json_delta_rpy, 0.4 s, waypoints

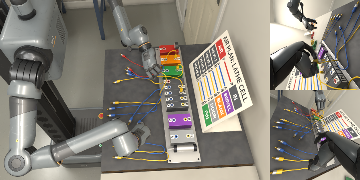R 435 -348 136, -1 0 -100, 57 82 0, 39, tips 17 9 116, 27 84 117, 6 44 75, -13 40 67. L 543 -33 154, 56 -25 -79, 12 97 -22, 2, tips 16 -32 108, 25 -55 110, 6 -45 64, -14 -43 56. Base. Camera 451 -737 1137, -2 54 -84, 100 -4 -5

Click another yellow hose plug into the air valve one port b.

{"right": {"position": {"x": 0.0, "y": 0.0, "z": 0.2}, "thumb": {"thumb_x": -0.2, "thumb_y": -0.4, "thumb_z": 0.4}, "index": {"index_x": -0.1, "index_y": -0.4, "index_z": -0.1}, "middle": {"middle_x": 0.0, "middle_y": 0.0, "middle_z": 0.1}, "ring": {"ring_x": 0.0, "ring_y": 0.0, "ring_z": 0.3}}, "left": {"position": {"x": 81.1, "y": 1.5, "z": 10.7}, "rotation": {"roll": -8.6, "pitch": -22.8, "yaw": 2.4}, "grip": 0.00, "thumb": {"thumb_x": 6.0, "thumb_y": -22.0, "thumb_z": -12.0}, "index": {"index_x": -1.0, "index_y": 21.0, "index_z": -17.0}, "middle": {"middle_x": 0.0, "middle_y": -0.1, "middle_z": 0.0}, "ring": {"ring_x": 0.2, "ring_y": 0.4, "ring_z": 0.4}}}
